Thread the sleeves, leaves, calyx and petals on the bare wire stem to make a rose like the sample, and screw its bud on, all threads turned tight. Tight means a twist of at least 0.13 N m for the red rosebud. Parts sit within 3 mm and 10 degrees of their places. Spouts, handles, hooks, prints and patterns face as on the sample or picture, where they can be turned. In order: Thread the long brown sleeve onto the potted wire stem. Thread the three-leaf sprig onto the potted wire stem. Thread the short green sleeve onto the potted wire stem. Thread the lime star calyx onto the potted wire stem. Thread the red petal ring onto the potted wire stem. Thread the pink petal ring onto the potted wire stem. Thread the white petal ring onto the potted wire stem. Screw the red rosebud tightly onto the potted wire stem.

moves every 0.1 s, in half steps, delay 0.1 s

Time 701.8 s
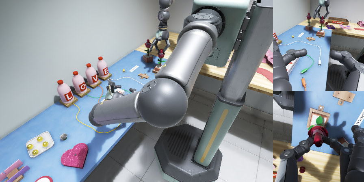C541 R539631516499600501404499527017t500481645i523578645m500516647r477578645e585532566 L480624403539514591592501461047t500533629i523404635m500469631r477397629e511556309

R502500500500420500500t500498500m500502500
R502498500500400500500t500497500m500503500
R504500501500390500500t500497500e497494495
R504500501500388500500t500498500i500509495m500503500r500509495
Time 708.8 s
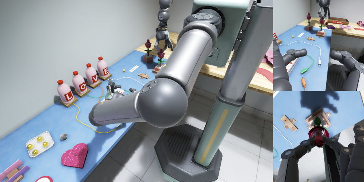C541 R539632516500600501592500539012t500485644i523581644m500514646r477578645e584525564 L480624403539514591592501461047t500533629i523404635m500469631r477397629e511556309

R503498503i500499500
Re501492498
hold
hold
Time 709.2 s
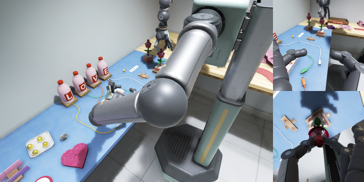C541 R539631517500600500592500539012t500485644i523578645m500514646r477578645e584525564 L480624403539514591592501461047t500533629i523404635m500469631r477397629e511556309

hold
R502498501500520502500
R502498501500542502500
R502498501500560500500
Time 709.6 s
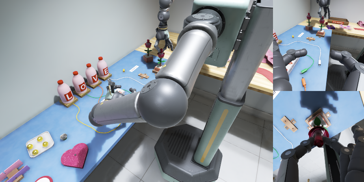C541 R539631517499600501594500534012t500485644i523578645m500514646r477578645e584524564 L480624403539514591592501461047t500533629i523404635m500469631r477397629e511556309

R502498501500568500500
R502498500500560500500
R502498500499544502500
R502498501500524502500
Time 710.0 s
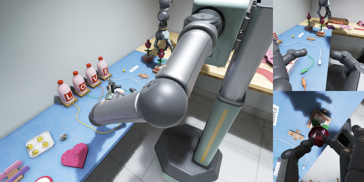C541 R539631517500600501599500490012t500485644i523578645m500514646r477578645e584526564 L480624403539514591592501461047t500533629i523404635m500469631r477397629e511556309

R502498501500508500500
Re497492497
hold
hold
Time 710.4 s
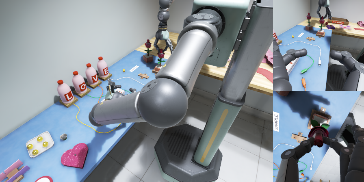C541 R539632517500600500598500479012t500485644i523578645m500514646r477578645e584526564 L480624403539514591592501461047t500533629i523404635m500469631r477397629e511556309

R502498501500520502500
R502498501500542502500
R502498501500558502500
R502498501500568500500
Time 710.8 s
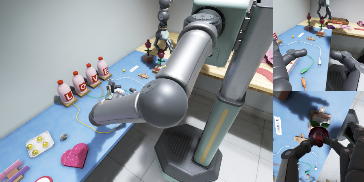C541 R539632517500600501594501465012t500485644i523578645m500514646r477578645e584526564 L480624403539514591592501461047t500533629i523404635m500469631r477397629e511556309

R502498501500562500500
R502498501500544502500e500498500
R502498500500524502500
hold
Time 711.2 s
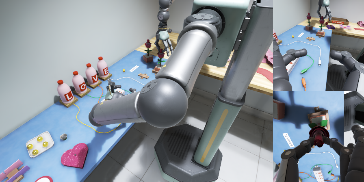C541 R539632517500600501570501429012t500485644i523578645m500514646r477578645e584527565 L480624403539514591592501461047t500533629i523404635m500469631r477397629e511556309

hold
hold
hold
R502498501500518500500
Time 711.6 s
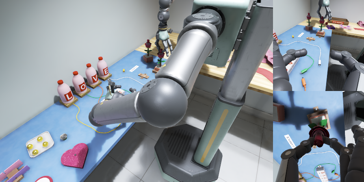C541 R539632517500600501568501426012t500485644i523578645m500514646r477578645e584527565 L480624403539514591592501461047t500533629i523404635m500469631r477397629e511556309

R502498501500540500500
R504498501500560502500
R502498501500568502500
R502498501500560500500e500500500
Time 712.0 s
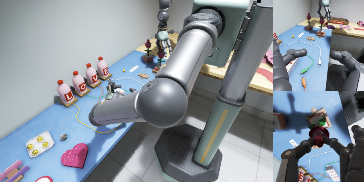C541 R539632517500600500546501411012t500485644i523578645m500514646r477578645e584528565 L480624403539514591592501461047t500533629i523404635m500469631r477397629e511556309

R502498501500546500500
R502498501500524502500
R502498501500508502500
hold
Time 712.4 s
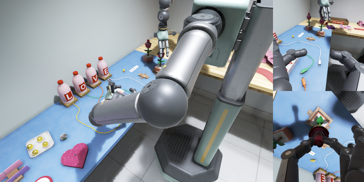C541 R539632517499600500514500401012t500485644i523578645m500514646r477578645e585529565 L480624403539514591592501461047t500533629i523404635m500469631r477397629e511557308

hold
hold
R502498501502520500500
R502498501502542500500
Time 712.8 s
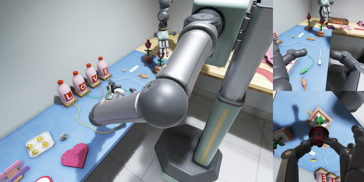C541 R539632517499600500514500401012t500485644i523578645m500514646r477578645e585529565 L480624403539514591592501461047t500533629i523404635m500469631r477397629e511556308

R504498501500558500500
R504498501500568500500e500502502
R504498501500560500500
R502498501500546502500
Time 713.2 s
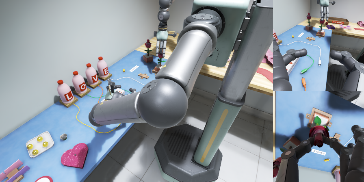C541 R539632517500600500474500403012t500485644i523578645m500514646r477578645e585530566 L480624403539514591592501461047t500533629i523404635m500469631r477397629e511556308

R502498501500526502500
hold
hold
hold
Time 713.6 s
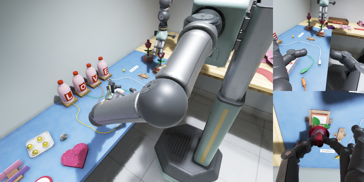C541 R539632517499600500454500411012t500485644i523578645m500514646r477578645e585530566 L480624403539514591592501461047t500533629i523404635m500469631r477397629e511556309

R502498501500520500500
R502498501500542500500
R502498501500560500500e495498497
R502498501500568500500
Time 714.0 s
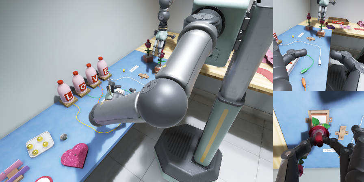C541 R539632517499600500442500419012t500485644i523578645m500514646r477578645e585531566 L480624403539514591592501461047t500533629i523404635m500469631r477397629e511556309

R502498501500560500500
R502498501500546500500
R502498501500526500500
hold
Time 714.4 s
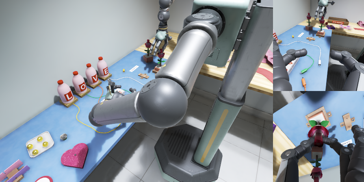C541 R539632517499600500414499450012t500485644i523578645m500514646r477578645e585531566 L480624403539514591592501461047t500533629i523404635m500469631r477397629e511556309

hold
R504498501502522500500
R504498501502542500500
R502498501500548500500e498498499
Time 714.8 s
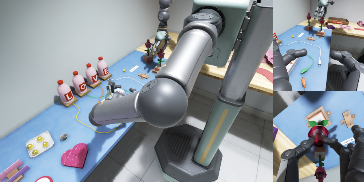C541 R539632517499600500411499454012t500485644i523578645m500514646r477578645e585532566 L480624403539514591592501461047t500533629i523404635m500469631r477397629e511556309

R502498501500544500500
R502498501500526500500
R504498499500510500500
hold
